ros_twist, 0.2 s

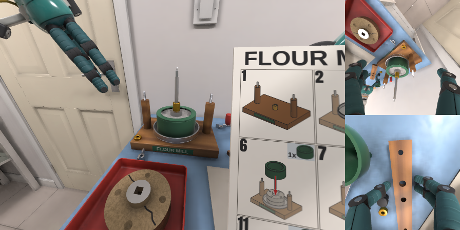R 395 -410 839, -1 -1 -100, -100 1 1, 49, tips 0 -34 146, 12 32 147, -12 32 147. L 488 62 1037, 16 -40 -90, 93 37 0, 126, tips 0 82 141, 12 -81 142, -12 -81 142. Base. Head -14 24. Camera 198 -23 1066, 88 -23 -41, -25 -97 0

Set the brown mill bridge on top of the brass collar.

right_twist: {linear: {x: 0.000, y: -0.001, z: -0.006}, angular: {x: 0.00, y: 0.00, z: 0.00}}
right_gripper: {position: 0.040}
right_thumb: {thumb_x: 0.000, thumb_y: 0.019, thumb_z: 0.000}
right_index: {index_x: 0.000, index_y: -0.018, index_z: 0.000}
right_middle: {middle_x: 0.000, middle_y: -0.018, middle_z: 0.000}
left_twist: {linear: {x: 0.000, y: 0.000, z: 0.000}, angular: {x: 0.00, y: 0.00, z: 0.00}}
left_gripper: {position: 0.126}
left_thumb: {thumb_x: 0.000, thumb_y: 0.000, thumb_z: 0.000}
left_index: {index_x: 0.000, index_y: 0.000, index_z: 0.000}
left_middle: {middle_x: 0.000, middle_y: 0.000, middle_z: 0.000}
cmd_vel: {linear: {x: 0.000, y: 0.000}, angular: {z: 0.00}}
head: {pan: 0.00, tilt: 0.00}
